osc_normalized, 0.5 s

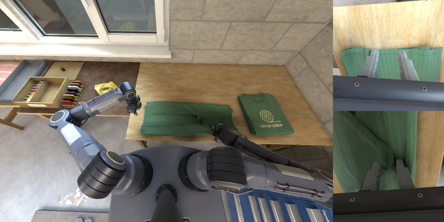R 313 -341 791, 52 -4 -85, -85 6 -52, 26. L 441 180 863, 0 0 -100, 97 -22 0, 33. Base. Head -2 61. Camera 38 -3 1583, 48 -2 -87, -4 -100 0

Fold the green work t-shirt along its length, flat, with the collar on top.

[-0.045, 0.003, 0.012, 0.020, 0.233, 0.000, 0.52, 0.000, 0.000, 0.000, 0.000, 0.000, 0.000, 0.39, 0.000, 0.000, 0.000, 0.000, 0.000]
